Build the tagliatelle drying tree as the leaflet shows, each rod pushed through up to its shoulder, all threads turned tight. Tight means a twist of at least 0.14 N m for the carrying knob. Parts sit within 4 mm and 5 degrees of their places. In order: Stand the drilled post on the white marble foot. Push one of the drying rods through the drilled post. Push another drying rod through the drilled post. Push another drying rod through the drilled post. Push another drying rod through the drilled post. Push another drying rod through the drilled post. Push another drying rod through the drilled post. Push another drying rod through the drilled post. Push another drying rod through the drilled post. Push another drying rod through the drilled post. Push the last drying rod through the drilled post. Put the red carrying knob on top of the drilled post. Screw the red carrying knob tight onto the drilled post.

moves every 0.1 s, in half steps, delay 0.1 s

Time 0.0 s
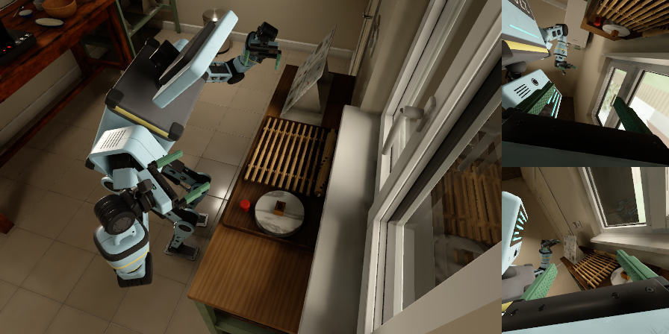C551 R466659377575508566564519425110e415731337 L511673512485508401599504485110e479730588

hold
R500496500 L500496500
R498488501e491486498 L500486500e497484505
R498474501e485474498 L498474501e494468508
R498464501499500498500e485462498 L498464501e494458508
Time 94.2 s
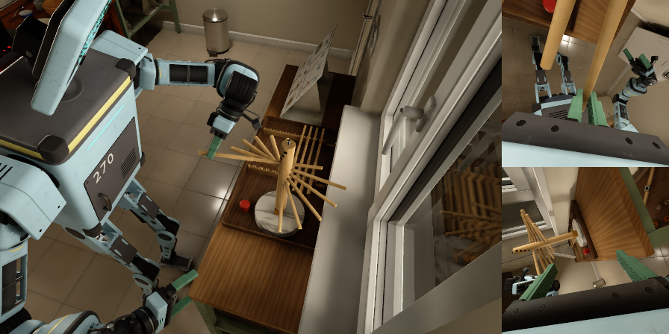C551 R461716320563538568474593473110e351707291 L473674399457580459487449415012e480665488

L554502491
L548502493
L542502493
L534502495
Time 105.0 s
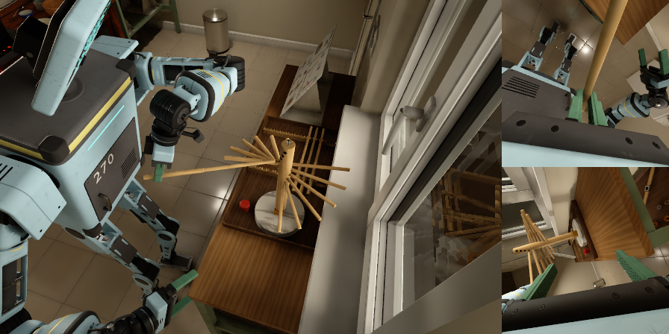C551 R461716320563538568474593473110e351707291 L438669377468592478516482403012e486642457

L512498504500500502500
L516500504
L518500504
L518498504
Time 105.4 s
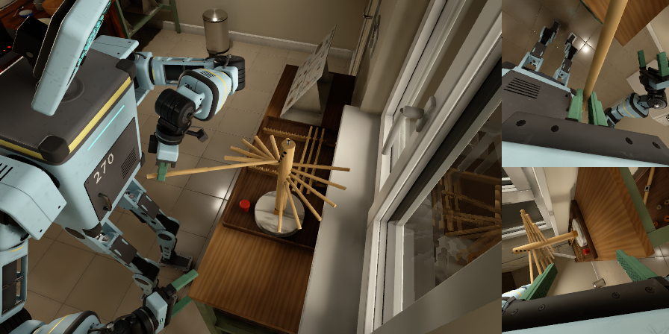C551 R461716320563538568474593473110e351707291 L440669378467592478516482403012e486643458

L518500502
L516500502
L514500502
L510500502
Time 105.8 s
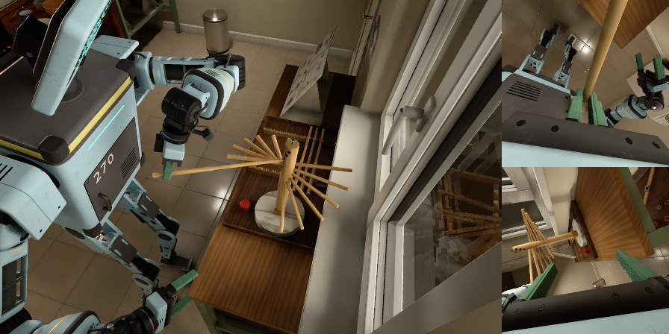C551 R461716320563538568474593473110e351707291 L444669378467592478516482403012e486643460

L508502500500500500500
L506502500
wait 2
L502500500
L498500498
L492500498500500500500
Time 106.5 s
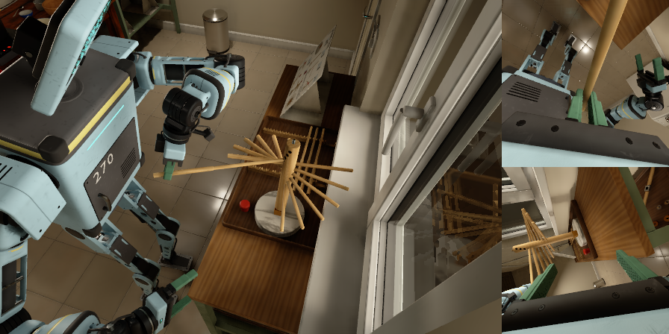C551 R461716320563538568474593473110e351707291 L444669378467592478516482403012e486643460

L486500498
L480500496
L478500495
L482500496500500498500
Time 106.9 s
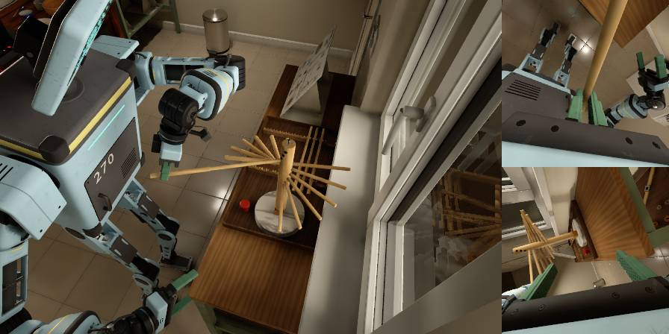C551 R461716320563538568474593473110e351707291 L441669378467592478516482403012e486643459

L486500496
L490500498
L494500500
L498500500
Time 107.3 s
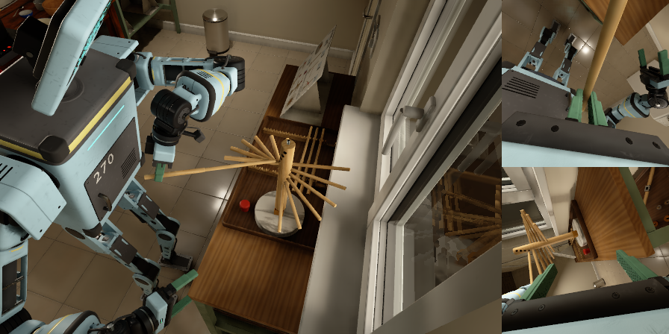C551 R461716320563538568474593473110e351707291 L438669377468592478515482403012e486642457

hold
hold
L506500502
L512498504500500502500
L516498504
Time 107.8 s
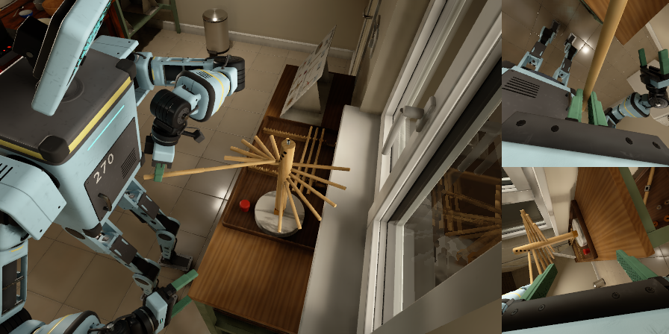C551 R461716320563538568474593473110e351707291 L438669377468592478515482403012e486642457

L516500502
L516500502
L518500502
L518500502
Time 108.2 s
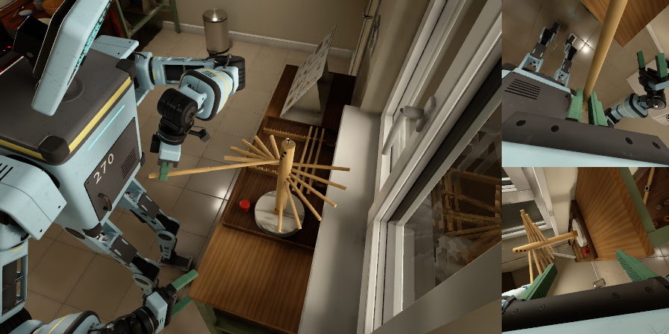C551 R461716320563538568474593473110e351707291 L442669378467592478515482403012e486643459

L514500502
L508500502
hold
hold
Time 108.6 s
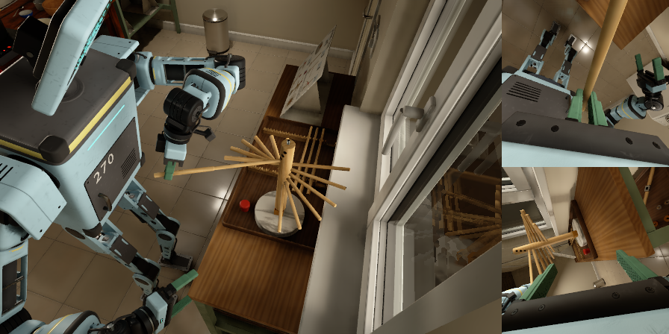C551 R461716320563538568474593473110e351707291 L445669378467592478515482403012e486643460

L508500500
L520500502
L538502507
L552502509
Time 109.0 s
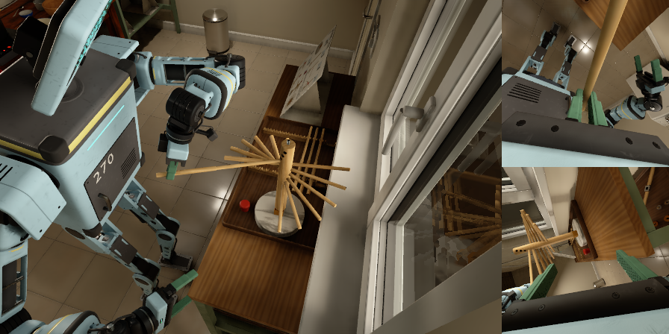C551 R461716320563538568474593473110e351707291 L447669378467592478515482403012e486644461

L560502509
L562502509
L562502511
L564500511
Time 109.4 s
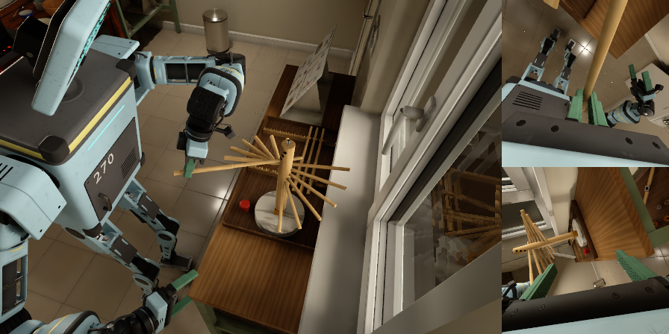C551 R461716320563538568474593473110e351707291 L459670381467592478515482403012e486645465

L564500509e500496512
L564502509e500494510
L562502511e498496508
L560502509
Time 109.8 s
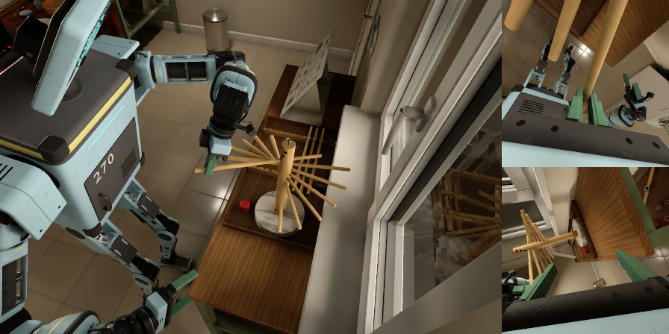C551 R461716320563538568474593473110e351707291 L473670383467592478515482403012e486644468

L554502507
L548504507
L540502507
L534500507
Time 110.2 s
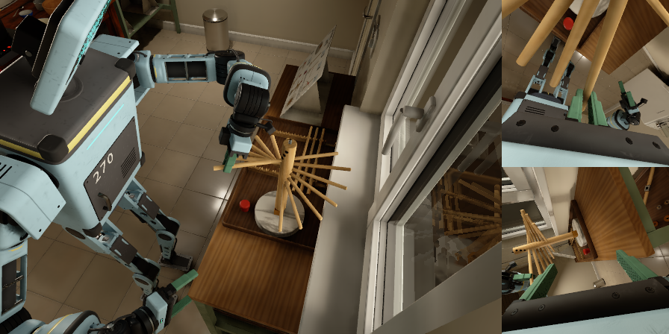C551 R461716320563538568474593473110e351707291 L485670385468592478515482403012e486644468

L528500505
L522500503
L514500500
L508500500
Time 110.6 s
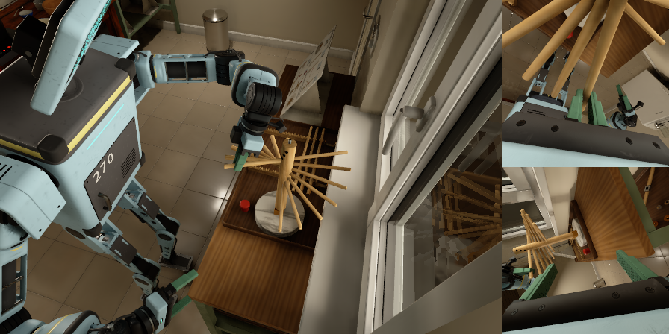C551 R461716320563538568474593473110e351707291 L492670386467592478516482403012e486644468

hold
hold
hold
L494500500
L488500500
